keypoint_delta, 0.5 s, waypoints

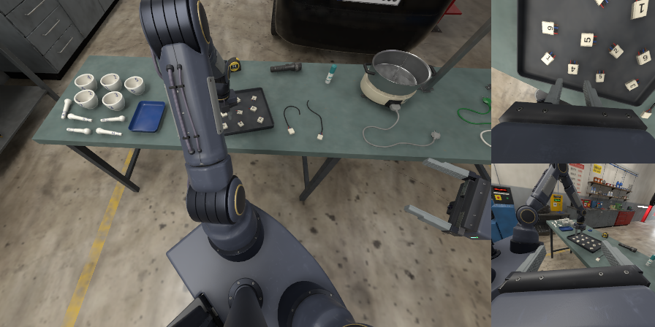R 384 401 159, -83 7 55, 53 -19 83, 110. L -91 640 560, 0 100 1, 92 0 40, 41. Camera 716, 0 88 47, 100 0 0

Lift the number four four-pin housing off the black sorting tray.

L499562499
